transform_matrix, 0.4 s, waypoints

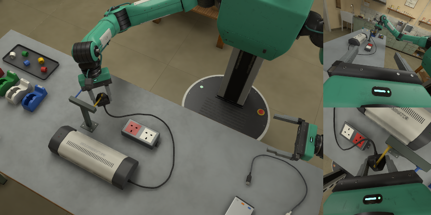R 674 -400 144, 18 31 -93, 71 -70 -10, 49. L 574 210 261, 14 -99 -7, -98 -15 13, 110. Camera 1177 79 1141, -49 -22 -84, -46 89 4
right matrix: 0.685 0.706 0.180 0.674 0.641 -0.701 0.311 -0.400 0.346 -0.098 -0.933 0.144; gripper: 0.049
left matrix: 0.137 -0.980 0.144 0.574 -0.051 -0.153 -0.987 0.210 0.989 0.128 -0.071 0.261; gripper: 0.110

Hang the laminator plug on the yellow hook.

right matrix: 0.685 0.706 0.181 0.686 0.641 -0.702 0.311 -0.401 0.347 -0.097 -0.933 0.134; gripper: 0.039
left matrix: 0.136 -0.980 0.145 0.574 -0.051 -0.153 -0.987 0.210 0.989 0.127 -0.070 0.261
